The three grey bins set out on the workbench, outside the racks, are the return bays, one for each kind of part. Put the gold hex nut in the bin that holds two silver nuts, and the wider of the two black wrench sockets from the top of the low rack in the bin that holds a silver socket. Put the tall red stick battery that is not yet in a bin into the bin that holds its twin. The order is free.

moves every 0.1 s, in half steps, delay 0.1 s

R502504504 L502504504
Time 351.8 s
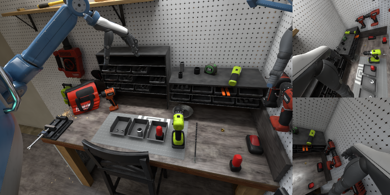C535 R603566358500600500588500547136t521485675i530648677m506649678r482650673l460647646e575528233 L464570439499600500411499454136t521515675i530352677m506351678r482350673l460353646e354566385

hold
Li501500500m501500500r500515502l500503502
R499502503 L499504503i503500500m502500500r501559491l502531509
Li503500500m503500500r502584458l509576494
Lr503570425l511586454
Lr501532434l506554436
Lr501506466l501514452
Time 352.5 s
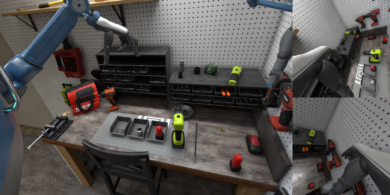C535 R603566358500600500588500547136t521485675i530648677m506649678r482650673l460647646e575528233 L464570439499600500411499454136t521516675i533352677m509351678r485442614l469443622e354566385

Li501500500r501500492l499498478
Li501502501r501499497l501499492
R495498526 L509498507500498500500t500496501i500507501m500504500l501500495
R488488557 L523490510502496499500t500493502i500510501m500507500r500500499l501500498
R484474582e500438569 L545494516502494499500t500491501i500511500m500510500
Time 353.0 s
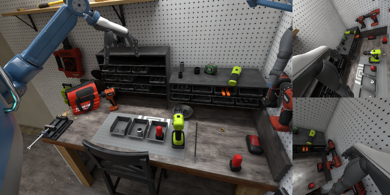C535 R603566359500600500588500547136t521485675i530648677m506649678r482650673l460647646e574528235 L465570439499600500411499454136t521515675i534355678m509352678r486443594l469445586e355566386

R485466590e503412572 L566508525502492499500t500490501i500509500m500510500
R492454587e496418571 L585520528502492499500t500489500i500510500m500511500
R496448580e486440571 L599524531504490498500t500490500i500510500m500511500
R503436570e481450564 L607522530506490498500t500491500i500511500m500511500
R506430562e478452563 L610518531507490495500t500491500i500510500m500511500
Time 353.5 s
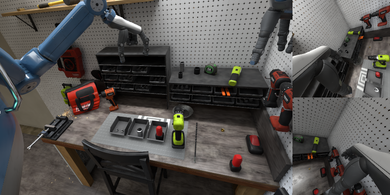C535 R599556380499600499588501547136t521484675i530648677m506649678r482650673l460647646e572511254 L483572444498600501415499448106t522498677i533373678m509369678r486443594l470445585e366563397

R511426554 L608514532507490495500t500491500i500510500m500511500e591510528
R512424547 L607516534507490495500t500491500i500510500m500511500
R514428540 L607520534507490495500t500491500i500511500m500510500
R514436533e487438531 L606524537509490494500t500491500i500511500m500510500
R512446530e488430524 L604528538508490493500t500491500i500505500m500511500e555514502
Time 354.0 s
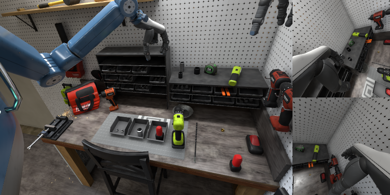C535 R602537393499600499588501547136t521484675i530648677m506649678r482650673l460647646e567498269 L510576453498600505420501440076t522485677i533389678m509386678r486443594l470445585e391563406

R511452526e490430519 L602532538506490493500t500490500i500505500m500505500e595516494
R505460522e489446515 L600534539505490496500t500490500m500505500
R504468516e491460515 L602538538505492496500t500497499i500505499m500503499r500500499l501500499
R505480511e494472507 L598538544507492497500t501485497i499509498m500510498r500499496l501499497
L596538545507492495500t500498500i500499500m500501500r500499500l501500500
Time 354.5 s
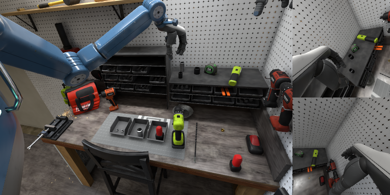C535 R605525399499600499588501547136t521484675i530648677m506649678r482650673l460647646e563483275 L537584463498600507425504434052t522471677i533398678m509397678r486443594l470445585e418565406

R497500503 L595536548507494495500t500491499i500502500m500502500r500500499l500500499
L593538549507494495500t499505501i501495501m500496501r500500502l500500502
L584538548507494495500l500500501
L571538542507496495500
L552538533507498495500
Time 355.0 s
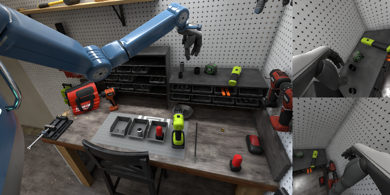C535 R606524399500600500589500547136t521484675i530648677m506649678r482650673l460647646e563481275 L564595476498600509429505430048t521468676i534398678m509399678r486443593l470444585e447559403

L534536521
L515528511t500501500
L504516505
hold
hold
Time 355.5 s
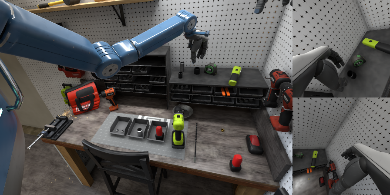C535 R606524399500600500588500547136t521484675i530648677m506649678r482650673l460647646e563481275 L571601480499599511430508429049t521469676i534398678m509398678r486443594l470445585e452558402

hold
hold
hold
R493500503 L494504502
R493500503
hold
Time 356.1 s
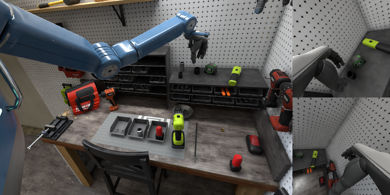C535 R606524400500600500588500547136t521484675i530648677m506649678r482650673l460647646e563481275 L571601480500599512430508429050t521469676i534398678m509398678r486443594l470445585e452558401

hold
L500518500
L503536501
L504556500500502500500
L503562503
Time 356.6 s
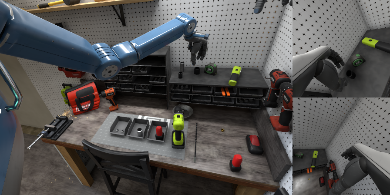C535 R605524400500600500588500547136t521484675i530648677m506649678r482650673l460647646e563481275 L571606480500599512430508429050t521469676i534398678m509398678r486443594l470445585e453559400

L501562502
L498550501
L496536500
L496524502
L496512502
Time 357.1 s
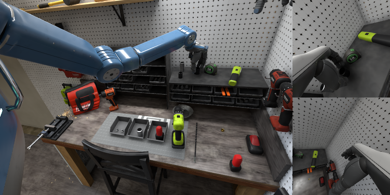C535 R606524400500600500588500547136t521484675i530648677m506649678r482650673l460647646e563481275 L572618480500599512429508430050t521469676i534398678m509398678r486443594l470445585e454561398

hold
hold
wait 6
Lt500497500i500504500m500503500
Lt500493500i500507500m500506500
Lt500490500i500510500m500509500
